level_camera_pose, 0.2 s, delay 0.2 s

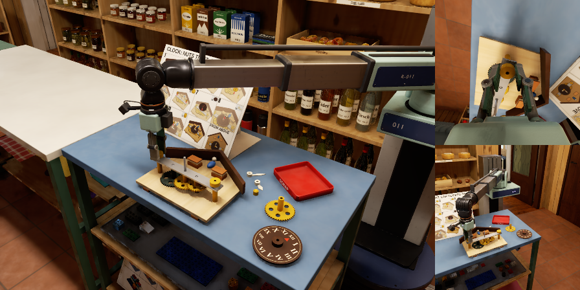R -166 529 815, 0 100 0, 33 0 94, 27. Base. Camera 621, 0 53 85, 100 0 0
R459632454500600500533500594027 B500500500

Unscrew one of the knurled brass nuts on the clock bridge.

R459632454500600500429500570017
